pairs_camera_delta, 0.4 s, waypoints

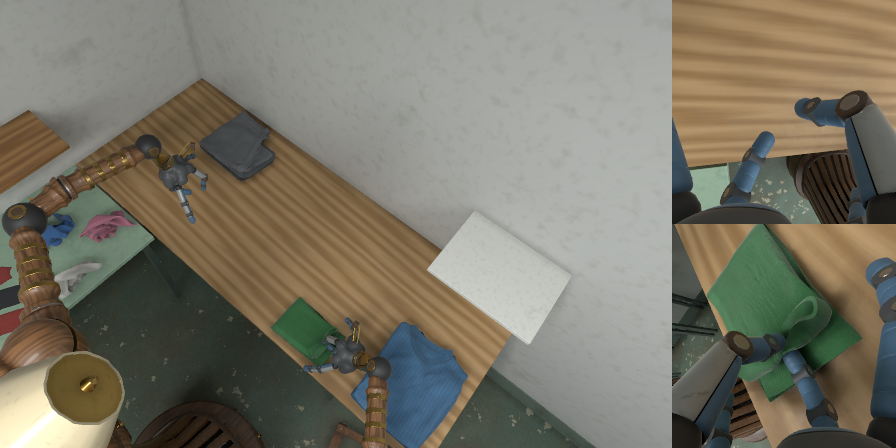R -29 440 1680, -59 -7 81, 49 76 43, 4, tips 0 -11 179, 115 0 177, -1 12 179, -116 0 177. L -536 -133 1745, 28 43 86, 95 -26 -18, 41, tips 0 30 179, 146 0 157, 0 -30 179, -146 0 157. Base. Camera 2520, 6 -49 -87

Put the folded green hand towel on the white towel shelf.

R: position x=-3 y=-3 z=-2 grip=+19 thumb thumb_x=+0 thumb_y=-15 thumb_z=-1 index index_x=+21 index_y=+0 index_z=-11 middle middle_x=+1 middle_y=+13 middle_z=-2 ring ring_x=-22 ring_y=+0 ring_z=-12 | L: position x=+0 y=+0 z=+0 grip=+1 thumb thumb_x=+0 thumb_y=+0 thumb_z=+0 index index_x=+1 index_y=+0 index_z=+0 middle middle_x=+0 middle_y=+0 middle_z=+0 ring ring_x=-1 ring_y=+0 ring_z=+0 | base forward=+0 left=+0 turn_left=+0.0
